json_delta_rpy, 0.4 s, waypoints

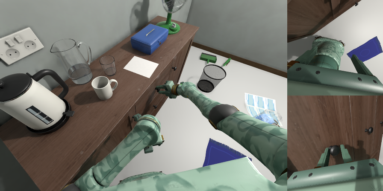R 638 -213 86, 58 58 -58, -40 -41 -82, 35. L 280 -49 165, 0 0 -100, 0 -100 0, 110. Camera 155 -13 741, 57 -11 -82, -19 -98 0

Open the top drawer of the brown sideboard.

{"right": {"position": {"x": -31.4, "y": -29.2, "z": -2.6}, "rotation": {"roll": -0.1, "pitch": 0.2, "yaw": 0.0}, "grip": 0.00}, "left": {"position": {"x": 0.2, "y": -0.7, "z": 0.0}}}
